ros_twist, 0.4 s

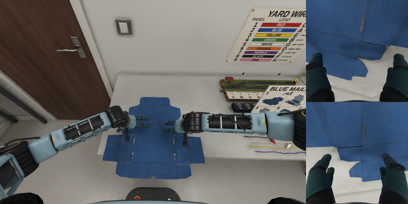R 444 -130 847, 35 10 -93, 1 99 11, 112, tips 18 -66 131, 19 66 131, -19 66 131, -19 -66 131. L 459 112 846, 31 -17 -94, -9 98 -20, 112, tips 19 86 120, 19 -83 123, -19 -83 123, -19 83 123. Base. Head 1 53. Camera 128 0 1504, 60 1 -80, 2 -100 0

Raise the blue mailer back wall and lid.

right_twist: {linear: {x: -0.043, y: 0.058, z: 0.010}, angular: {x: 0.00, y: -0.18, z: 0.16}}
right_gripper: {position: 0.112}
right_thumb: {thumb_x: 0.000, thumb_y: 0.000, thumb_z: 0.000}
right_index: {index_x: 0.000, index_y: 0.000, index_z: 0.000}
right_middle: {middle_x: 0.000, middle_y: 0.000, middle_z: 0.000}
right_ring: {ring_x: 0.000, ring_y: 0.000, ring_z: 0.000}
left_twist: {linear: {x: 0.010, y: 0.064, z: 0.030}, angular: {x: -0.48, y: 0.23, z: 0.45}}
left_gripper: {position: 0.112}
left_thumb: {thumb_x: 0.000, thumb_y: 0.009, thumb_z: -0.007}
left_index: {index_x: 0.000, index_y: -0.029, index_z: -0.023}
left_middle: {middle_x: 0.000, middle_y: -0.029, middle_z: -0.023}
left_ring: {ring_x: 0.000, ring_y: 0.029, ring_z: -0.023}
cmd_vel: {linear: {x: 0.000, y: 0.000}, angular: {z: 0.000}}
head: {pan: 0.00, tilt: 0.00}
